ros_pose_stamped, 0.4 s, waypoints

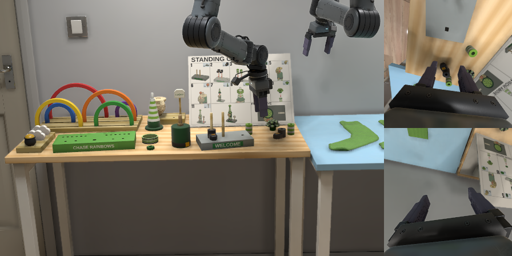R 335 -301 273, 31 0 -95, 0 100 0, 94. L 161 53 109, 2 -11 -99, 98 -21 4, 52. Base. Camera -1499 984 614, 89 -35 -29, -38 -93 -3
right_pose: {position: {x: 0.3354, y: -0.3010, z: 0.2729}, orientation: {x: -0.002, y: 0.988, z: 0.001, w: 0.156}}
right_gripper: {position: 0.0940}
left_pose: {position: {x: 0.1613, y: 0.0527, z: 0.1091}, orientation: {x: 0.778, y: 0.625, z: -0.029, w: 0.050}}
left_gripper: {position: 0.0519}
base: {forward: 0.0000, left: 0.0000, turn_left: 0.000}

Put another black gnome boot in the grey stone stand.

right_pose: {position: {x: 0.3353, y: -0.3010, z: 0.2729}, orientation: {x: -0.002, y: 0.988, z: 0.001, w: 0.155}}
left_pose: {position: {x: 0.1530, y: -0.0273, z: 0.0614}, orientation: {x: 0.859, y: 0.512, z: 0.000, w: 0.002}}
base: {forward: 0.0000, left: 0.0001, turn_left: 0.000}
